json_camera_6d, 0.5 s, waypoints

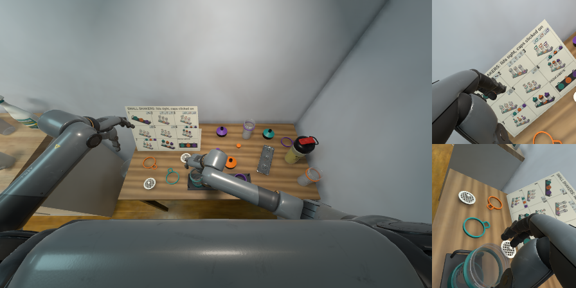R -96 131 721, 0 53 85, -86 -43 27, 87, tips 17 -5 124, 28 98 125, 6 98 125, -13 40 67. L -390 -32 610, 0 54 84, -9 84 -54, 96, tips 17 13 122, 29 -106 123, 6 -107 125, -18 -107 121. Base. Head 0 58. Camera 1655, 0 -53 -85
{"right": {"position": [-0.096, 0.131, 0.721], "rotation": [-0.506, 0.734, -0.454, -0.862, -0.429, 0.269], "gripper": 0.087, "thumb": [0.017, -0.005, 0.124], "index": [0.028, 0.098, 0.125], "middle": [0.006, 0.098, 0.125], "ring": [-0.013, 0.040, 0.067]}, "left": {"position": [-0.390, -0.032, 0.610], "rotation": [0.996, 0.081, -0.047, -0.094, 0.839, -0.536], "gripper": 0.096, "thumb": [0.017, 0.013, 0.122], "index": [0.029, -0.106, 0.123], "middle": [0.006, -0.107, 0.125], "ring": [-0.018, -0.107, 0.121]}, "base": [0.000, 0.000, 0.000], "head": [0.001, 1.014]}

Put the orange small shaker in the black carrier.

{"right": {"position": [0.003, 0.122, 0.706], "rotation": [-0.677, 0.628, -0.384, -0.736, -0.573, 0.361], "gripper": 0.095, "thumb": [0.017, -0.008, 0.124], "index": [0.028, 0.102, 0.125], "middle": [0.006, 0.103, 0.125], "ring": [-0.013, 0.040, 0.067]}, "left": {"position": [-0.390, -0.032, 0.610], "rotation": [0.996, 0.081, -0.047, -0.094, 0.839, -0.536], "gripper": 0.096, "thumb": [0.017, 0.013, 0.122], "index": [0.029, -0.106, 0.123], "middle": [0.006, -0.107, 0.125], "ring": [-0.018, -0.107, 0.121]}, "base": [0.000, 0.000, 0.000], "head": [0.000, 1.013]}
